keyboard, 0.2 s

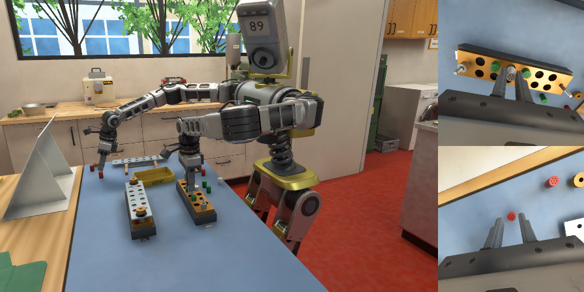R -503 459 1142, -30 95 -8, -25 0 97, 30. L -101 432 889, -1 100 0, -37 0 93, 17. Base. Camera 513, 0 31 95, 100 1 0

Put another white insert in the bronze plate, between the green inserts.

R> a2 f15 s1 e7 L> f13 w1 x7
